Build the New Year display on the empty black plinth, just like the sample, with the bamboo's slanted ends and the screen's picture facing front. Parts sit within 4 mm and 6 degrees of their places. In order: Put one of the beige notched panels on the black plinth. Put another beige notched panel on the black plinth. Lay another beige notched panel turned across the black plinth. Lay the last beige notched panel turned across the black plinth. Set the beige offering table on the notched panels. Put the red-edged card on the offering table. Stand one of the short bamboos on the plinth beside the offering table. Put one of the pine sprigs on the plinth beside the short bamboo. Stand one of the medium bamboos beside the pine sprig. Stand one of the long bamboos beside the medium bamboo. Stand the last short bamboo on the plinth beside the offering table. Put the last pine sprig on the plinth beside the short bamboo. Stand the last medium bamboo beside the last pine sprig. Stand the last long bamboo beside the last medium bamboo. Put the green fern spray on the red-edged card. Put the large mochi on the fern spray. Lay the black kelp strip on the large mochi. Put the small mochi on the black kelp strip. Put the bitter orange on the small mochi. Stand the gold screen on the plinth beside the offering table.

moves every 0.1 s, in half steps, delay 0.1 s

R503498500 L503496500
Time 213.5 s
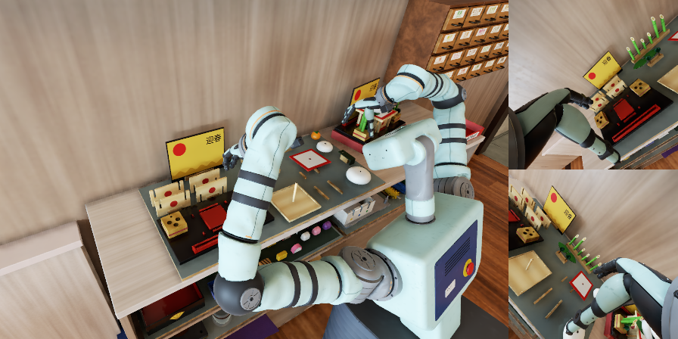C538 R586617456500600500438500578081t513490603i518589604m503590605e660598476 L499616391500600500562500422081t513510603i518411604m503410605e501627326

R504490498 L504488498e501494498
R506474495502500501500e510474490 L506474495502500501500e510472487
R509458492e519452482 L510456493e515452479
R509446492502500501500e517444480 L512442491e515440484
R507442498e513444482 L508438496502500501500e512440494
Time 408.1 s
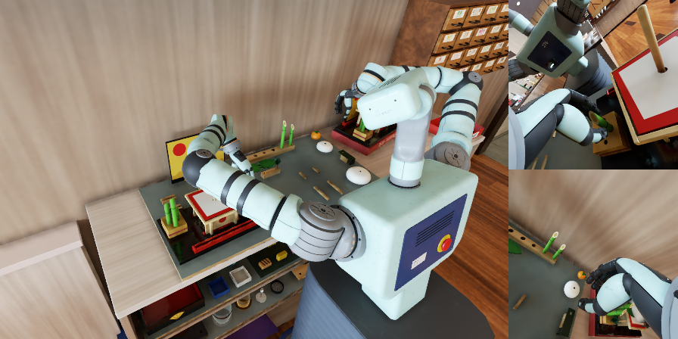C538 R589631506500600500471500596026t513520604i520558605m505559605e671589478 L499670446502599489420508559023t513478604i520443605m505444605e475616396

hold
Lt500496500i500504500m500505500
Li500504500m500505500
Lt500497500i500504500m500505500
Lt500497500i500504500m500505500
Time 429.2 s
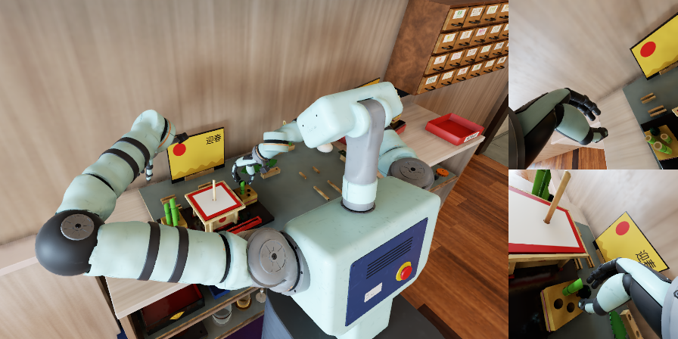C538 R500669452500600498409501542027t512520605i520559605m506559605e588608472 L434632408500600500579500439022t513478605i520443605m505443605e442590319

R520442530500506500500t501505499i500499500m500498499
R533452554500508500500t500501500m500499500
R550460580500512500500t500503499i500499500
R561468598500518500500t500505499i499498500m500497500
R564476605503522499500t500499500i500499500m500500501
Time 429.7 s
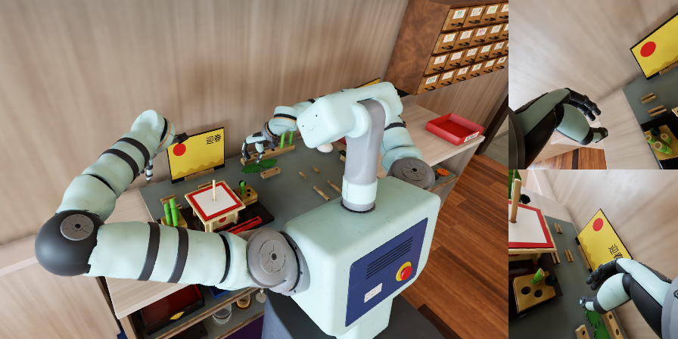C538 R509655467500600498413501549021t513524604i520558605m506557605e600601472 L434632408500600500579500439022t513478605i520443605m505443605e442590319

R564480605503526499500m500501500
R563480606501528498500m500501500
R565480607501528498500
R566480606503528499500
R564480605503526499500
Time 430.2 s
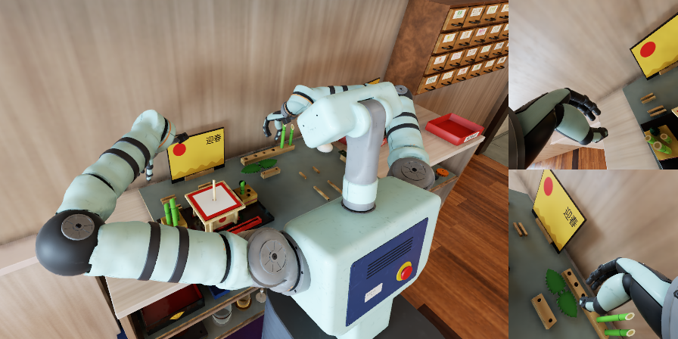C538 R527650496500600499428501569022t513523604i520557605m506557605e617600471 L434632408500600500579500439022t513478605i520443605m505443605e442590319

R563480606502526501500
R563484606502524501500
R562490604503520499500
R556504591503516499500
R542524571503512499500
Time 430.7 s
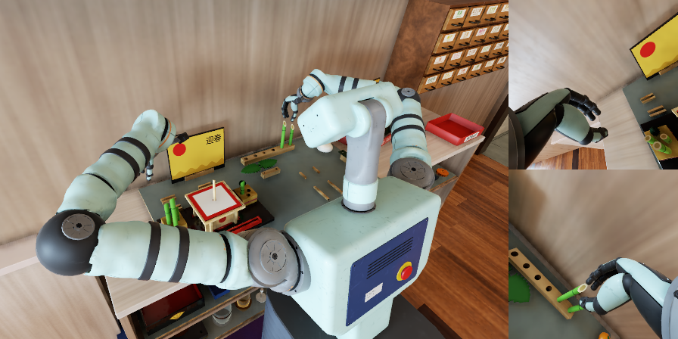C538 R545647526499600499445500583022t513522604i520557605m506557605e624602470 L434632408500600500579500439022t513478605i520443605m505443605e442590319

R528534547503508499500
R513534521
R504524505
R501510498
hold
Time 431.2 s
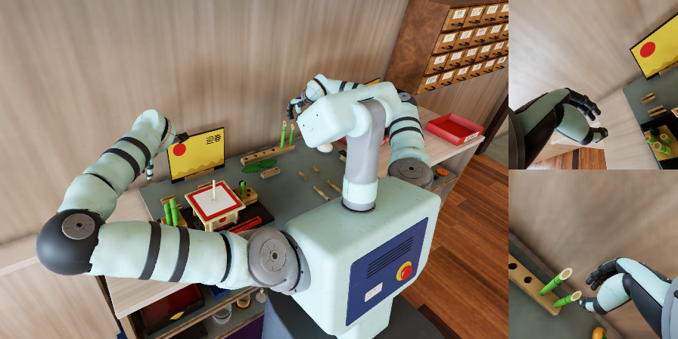C538 R550655535500600500449500586022t513522604i520557605m506557605e623606472 L435632409500600500579500439022t513478605i520443605m505443605e442590319

hold
R499498497
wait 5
R502496497
hold
hold
hold
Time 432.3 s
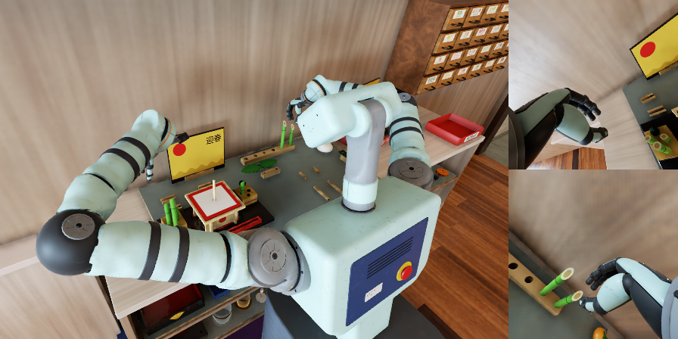C538 R550656534500600500449500586022t513522604i520557605m506557605e623606472 L435632408500600500579500439022t513478605i520443605m505443605e442590319

R500510496
R500526496498500499500
R499536497e488510505
R501538498
R502530497
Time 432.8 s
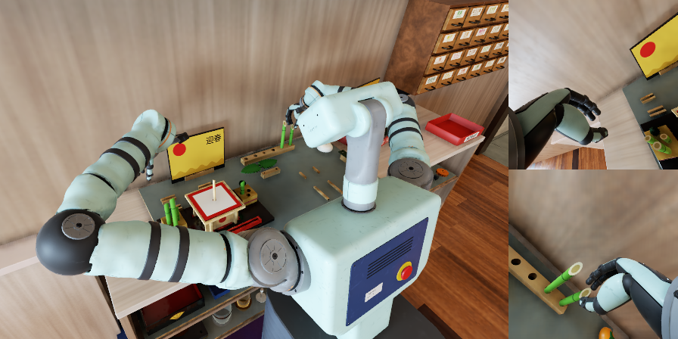C538 R549662534500600499449501586022t513522604i520557605m506557605e623608472 L434632408500600500579500439022t513478605i520443605m505443605e442590319

R502520497
R501508498
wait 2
Rt500502500i500498500m500497500
Rt500504500i500496500m500495500
Rt500504500
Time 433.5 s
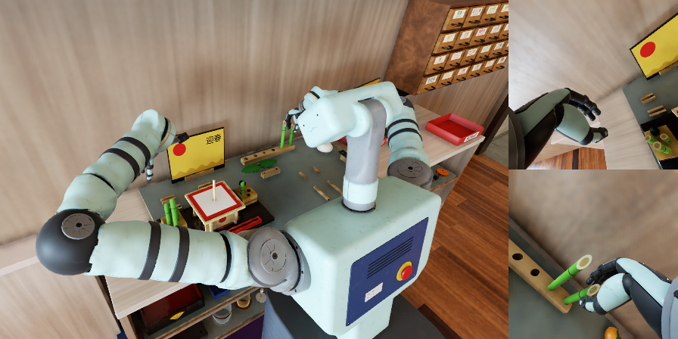C538 R550667534500600499449501586021t513523604i520556605m506556605e623610473 L434632408500600500579500439022t513478605i520443605m505443605e442590319

Rt500504500i500496500m500495500
Rt500503500i500496500m500495500
Rt500503500i500496500m500495500
Rt500502500i500496500m500499500
Rt500499500i500496500
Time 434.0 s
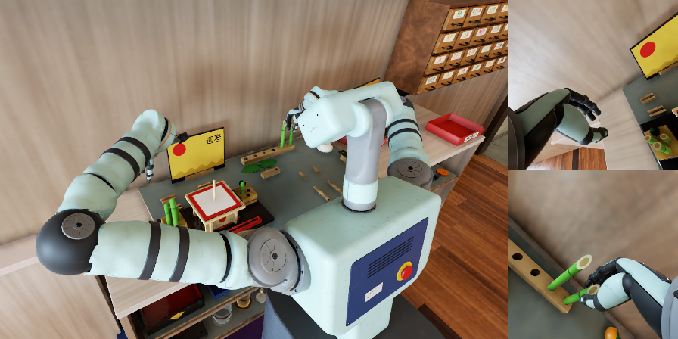C538 R550667534500600499449501586010t513527604i520550605m506549606e623610473 L434632408500600500579500439022t513478605i520443605m505443605e442590319

Ri500496500
Rt500501500i500498500m500499499
Rt500507499m500497499
Rt501510497i499499499m500496498
R502494497t501508498
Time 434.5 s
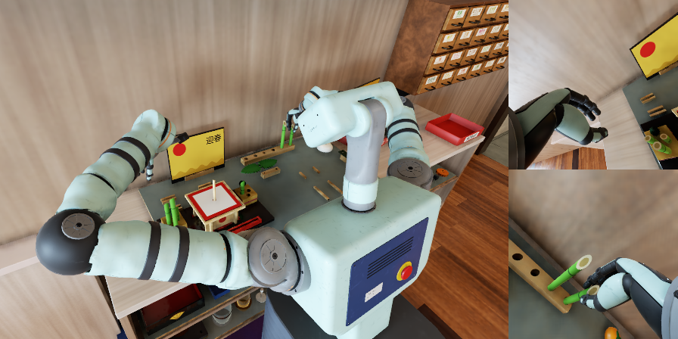C538 R550667534500600499449501586009t513527605i520547605m506549605e623610473 L434632408500600500579500439022t513478605i520443605m505443605e442590319

R501484498i499498499
R501472498t500508498i499497499m499495498
R502466497
R502468497
R501478498
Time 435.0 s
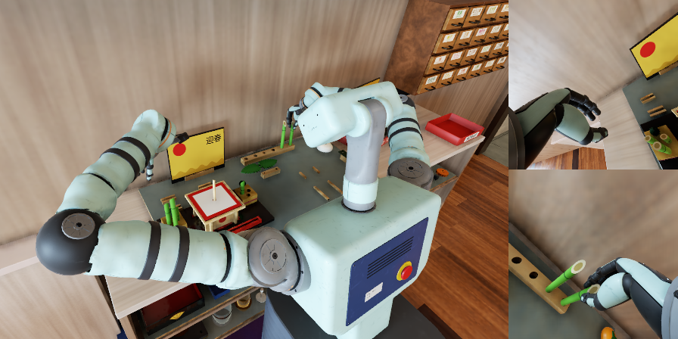C538 R550662534500600499449501586007t513529604i520548605m505549605e623608472 L435632408500600500579500439022t513478605i520443605m505443605e442590319

hold
hold
hold
R501472498
R501444498
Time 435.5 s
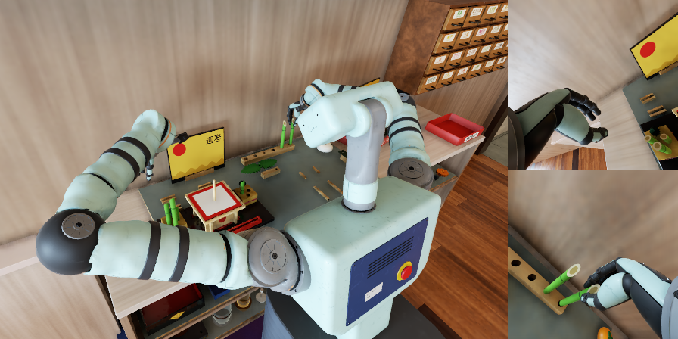C538 R550659534500600499449501586007t513529604i520548605m505549605e623607472 L434632409500600500579500439022t513478605i520443605m505443605e442590319

R502412497
R500390496500502500500
R496392486500514500500
R488406470501528498500i499496498m500495498
R476428446501544498500t500510497i499495498m500494498
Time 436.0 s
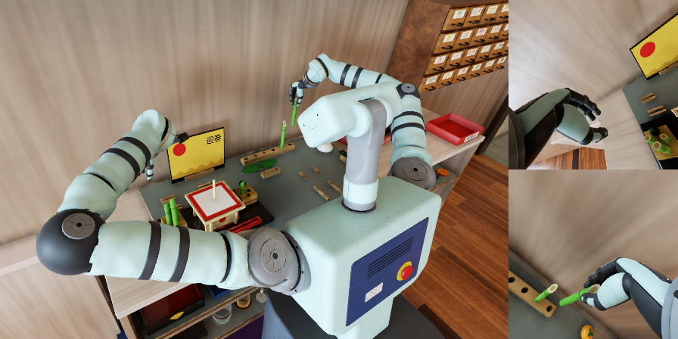C538 R549634532500600499455500590007t513529604i520548605m505549605e621598469 L435632408500600500579500439022t513478605i520443605m505443605e442590319

R463448425500558500500t500511496
R457466415500570500500
R457480415500578500500
R458490417499582497500m500493497
R460498421499582497500
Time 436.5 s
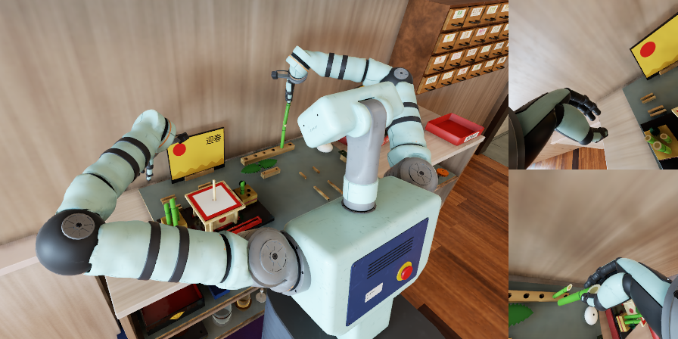C538 R538624512499600500516500599007t513529604i520548605m505549606e609584465 L434632408500600500579500439022t513478605i520443605m505443605e442590319

R464502426500580500500
R468504428500580500500
R467504430499580497500
R467504430499580497500
R467506430500580500500
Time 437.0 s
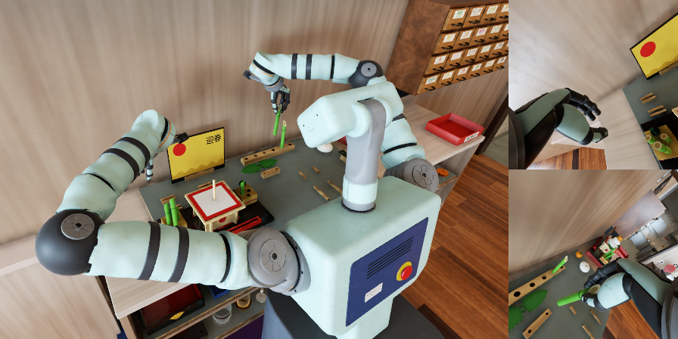C538 R528625492500600500581500559007t513529604i520548605m506549606e583577456 L434632408500600500579500439022t513478605i520443605m505443605e442590319

R469506431500580500500
R469508431498580499500e414518445
R468510428498580499500e416518437
R468514424500580500500e425516431
R468518421502580501500e446520450
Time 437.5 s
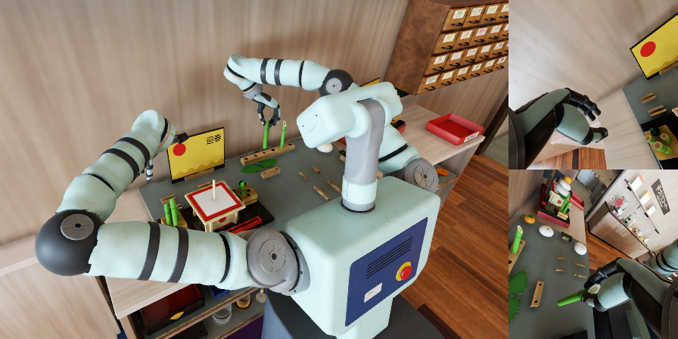C538 R517627473500600500599500485007t513529604i520548605m506549606e560580442 L434632408500600500579500439022t513478605i520443605m505443605e442590319

R465526422500576500500
R468538424497570501500e491524516
R476552435497560501500e514522540
R480562447497550501500e518532552
R488566465499536502500e513534545
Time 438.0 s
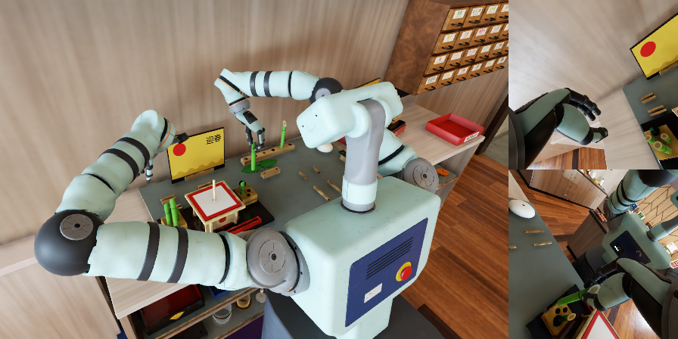C538 R507638453501600501570500428007t513529604i520548605m506549606e554584439 L434632408500600500579500439022t513478605i520443605m505443605e442590319

R497566482499520502500e504534533
R501556491498510503500
R502542497
R505526499
Rt499507498i500498499m499494497
